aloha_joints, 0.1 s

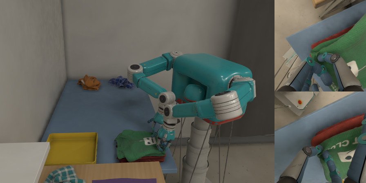R joints 84 15 -85 104 71 -86 105, 342 21 65, 16 -6 -99, 99 3 16, 1, tips 0 -2 122, 98 0 106, 0 13 125, -98 0 106. L joints 90 52 -102 120 -107 59 93, 402 163 65, 16 -5 -99, 99 3 16, 3, tips 0 2 119, -17 0 79, 0 -15 126, -99 0 106. Torso joints 425. Base. Camera 990 983 786, -43 -82 -38, -89 45 4
[1.577, 0.902, -1.786, 2.092, -1.869, 1.028, 1.620, 0.02, 0.000, 0.002, 0.119, -0.017, 0.000, 0.079, 0.000, -0.015, 0.126, -0.099, 0.000, 0.106, 1.462, 0.264, -1.479, 1.807, 1.237, -1.507, 1.836, 0.01, 0.000, -0.002, 0.122, 0.098, 0.000, 0.106, 0.000, 0.013, 0.125, -0.098, 0.000, 0.106, 0.425, 0.000, 0.000, 0.000]

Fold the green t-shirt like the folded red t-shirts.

[1.555, 0.896, -1.792, 2.092, -1.900, 1.023, 1.635, 0.00, 0.000, 0.000, 0.117, -0.017, 0.000, 0.080, 0.000, -0.009, 0.124, -0.098, 0.000, 0.106, 1.449, 0.254, -1.493, 1.802, 1.220, -1.498, 1.843, 0.00, 0.000, 0.007, 0.117, 0.098, 0.000, 0.106, 0.000, 0.002, 0.120, -0.098, 0.000, 0.106, 0.426, 0.000, 0.000, 0.000]
